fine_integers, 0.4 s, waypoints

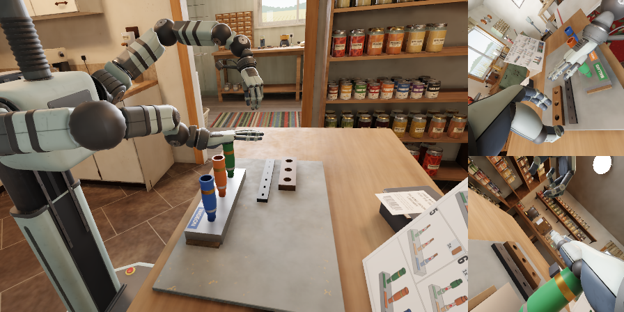R 553 128 104, 53 18 -83, 79 25 56, 25, tips 47 87 63, 22 120 81, 4 129 86, -14 119 86. L 568 274 217, 0 0 -100, -56 83 0, 39, tips 12 -13 104, 20 -65 105, 5 -65 105, -9 -34 55. Base. Camera 714 -567 460, -23 86 -45, 97 22 -8
55301,12835,10434,15996,22006,6847,2476,4691,8706,6267,2211,12008,8110,400,12877,8594,-1420,11888,8552,56794,27401,21685,-9232,30028,41,3925,1230,-1323,10418,1989,-6484,10491,507,-6533,10503,-852,-3388,5538,0,0,0

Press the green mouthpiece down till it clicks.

55204,11069,20208,15979,21947,6985,2461,4706,8738,6259,2206,12009,8108,407,12876,8597,-1441,12137,8197,56692,27420,21733,-9236,30017,40,3965,1192,-1285,10421,1986,-6499,10494,518,-6553,10502,-854,-3429,5512,12,-1,-1
